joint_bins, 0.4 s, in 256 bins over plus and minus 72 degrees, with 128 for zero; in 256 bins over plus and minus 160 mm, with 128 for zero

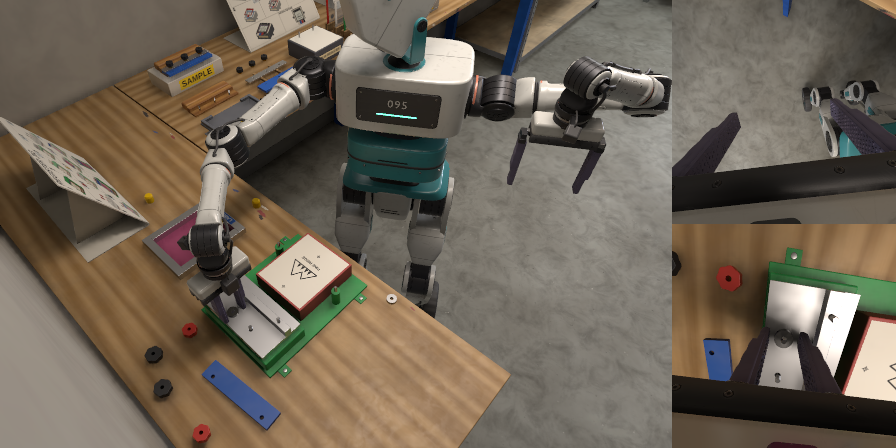R joints 83 29 -75 49 -102 94 -41, 618 -298 68, 0 0 -100, -87 50 0, 40. L joints 157 78 -117 123 123 -115 49, 279 350 289, 0 0 -100, 0 -100 0, 128. Torso joints 376. Base. Camera 1123 90 1026, -64 -17 -75, -23 97 -2

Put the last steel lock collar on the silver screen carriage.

131 138 131 155 132 138 151 88 128 128 128 128 128 128 128 255 128 128 128 128
